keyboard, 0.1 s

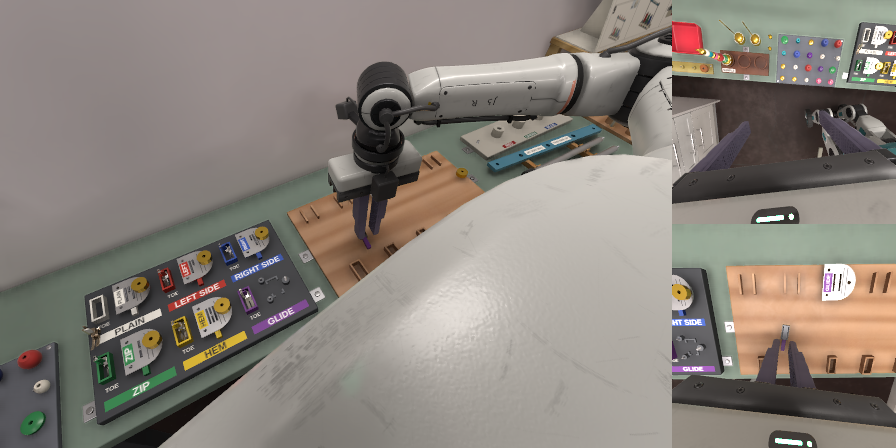R 56 470 356, 0 100 0, 94 0 35, 17. L -505 207 -144, 0 100 0, 74 0 67, 128. Base. Head -42 52. Camera 511, 0 79 61, 100 0 0

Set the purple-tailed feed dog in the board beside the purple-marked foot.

R> d2 f1 s4 x1
